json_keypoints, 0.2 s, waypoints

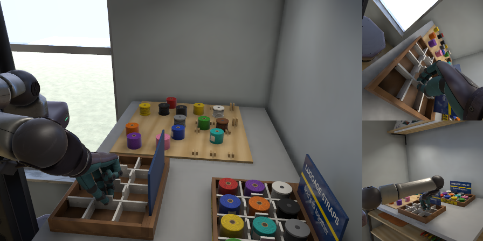R 416 -363 46, 30 2 -95, 4 100 4, 2, tips 15 37 125, 24 55 125, 7 54 126, -10 41 60, -21 39 55. Base. Camera 576 -857 455, 1 91 -41, 100 0 2
{"arm": {"points": [380.2, -365.6, 160.1, 415.7, -373.9, 45.2, 416.6, -352.1, 46.0], "thumb": [14.9, 37.4, 124.8], "index": [23.7, 54.6, 125.5], "middle": [6.9, 54.0, 125.6], "ring": [-9.8, 41.1, 60.4], "little": [-20.7, 38.6, 54.7]}, "base": [0.0, 0.0, 0.000]}

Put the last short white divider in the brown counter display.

{"arm": {"points": [380.0, -365.3, 157.5, 415.7, -372.8, 42.7, 416.5, -352.6, 43.4], "thumb": [14.6, 42.4, 123.4], "index": [22.9, 52.3, 125.0], "middle": [6.2, 51.6, 124.0], "ring": [-10.0, 41.4, 61.1], "little": [-20.7, 39.3, 54.6]}}
